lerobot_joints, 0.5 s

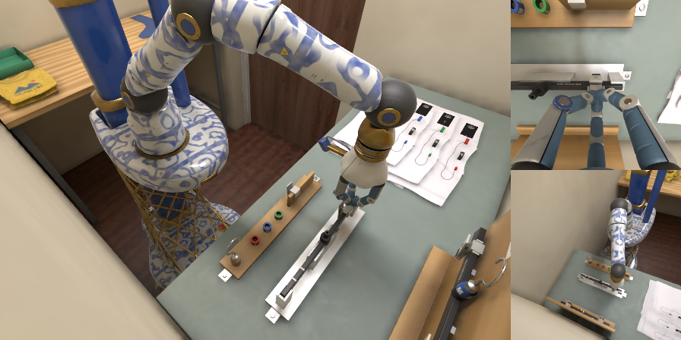R joints -10 41 17 75 -13 65 -39, 580 188 103, 0 -1 -100, 40 92 -1, 0, tips 0 -4 146, 6 4 146, -4 4 146. Torso joints 516. Base. Camera 710 -205 613, -50 44 -75, 68 74 -2
{"j1.pos": -9.7, "j2.pos": 41.2, "j3.pos": 17.0, "j4.pos": 75.2, "j5.pos": -12.7, "j6.pos": 65.5, "j7.pos": -38.6, "grip.pos": 0, "thumb_x.pos": 0.0, "thumb_y.pos": -4.1, "thumb_z.pos": 145.5, "index_x.pos": 5.5, "index_y.pos": 3.5, "index_z.pos": 145.8, "middle_x.pos": -4.1, "middle_y.pos": 4.3, "middle_z.pos": 146.1, "t1.pos": 515.7, "forward.pos": 0.0, "left.pos": 0.0, "turn_left.pos": 0.0}

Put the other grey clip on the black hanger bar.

{"j1.pos": -6.2, "j2.pos": 25.3, "j3.pos": 18.6, "j4.pos": 101.4, "j5.pos": -10.1, "j6.pos": 54.9, "j7.pos": -37.6, "grip.pos": 31, "thumb_x.pos": 0.0, "thumb_y.pos": -29.8, "thumb_z.pos": 146.4, "index_x.pos": 25.7, "index_y.pos": 15.2, "index_z.pos": 146.7, "middle_x.pos": -25.2, "middle_y.pos": 16.0, "middle_z.pos": 147.0, "t1.pos": 515.7, "forward.pos": -0.1, "left.pos": 0.0, "turn_left.pos": 0.0}
